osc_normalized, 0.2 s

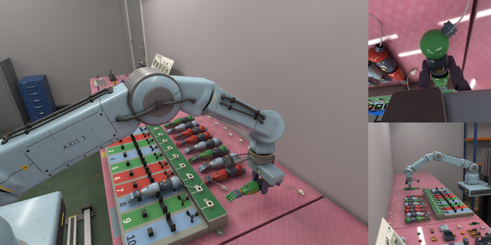R 740 0 33, 0 0 -100, 0 -100 0, 31. Base. Camera 347 -388 492, 34 83 -44, 92 -39 -3

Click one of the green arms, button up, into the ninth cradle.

[-0.094, 0.169, 0.132, -0.009, 0.023, -0.001, 1.00, 0.000, 0.000, 0.000]
